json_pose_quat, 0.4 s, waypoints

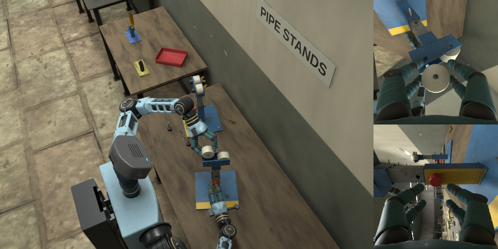R 397 52 883, 18 98 -1, -1 -1 -100, 41, tips 18 -29 131, 19 28 131, -19 29 131, -19 -28 131. L 420 131 1100, 15 -71 -69, 81 -31 50, 43, tips 18 29 131, 19 -30 131, -19 -31 131, -19 31 131. Base. Camera 66 -695 2375, 20 61 -77, 91 -40 -8
{"right": {"position": [0.397, 0.052, 0.883], "rotation": [0.701, -0.707, 0.064, -0.061], "gripper": 0.041, "thumb": [0.018, -0.029, 0.131], "index": [0.019, 0.028, 0.131], "middle": [-0.019, 0.029, 0.131], "ring": [-0.019, -0.028, 0.131]}, "left": {"position": [0.420, 0.131, 1.100], "rotation": [0.377, 0.801, 0.451, -0.116], "gripper": 0.043, "thumb": [0.018, 0.029, 0.131], "index": [0.019, -0.030, 0.131], "middle": [-0.019, -0.031, 0.131], "ring": [-0.019, 0.031, 0.131]}, "base": [0.000, 0.000, 0.000]}

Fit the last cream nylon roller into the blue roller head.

{"right": {"position": [0.397, 0.051, 0.883], "rotation": [0.706, -0.703, 0.060, -0.058], "thumb": [0.019, -0.029, 0.131]}, "left": {"position": [0.420, 0.131, 1.101], "rotation": [0.380, 0.799, 0.452, -0.118], "gripper": 0.041, "thumb": [0.018, 0.030, 0.131], "index": [0.019, -0.027, 0.130], "middle": [-0.019, 0.008, 0.116], "ring": [-0.019, -0.009, 0.115]}}
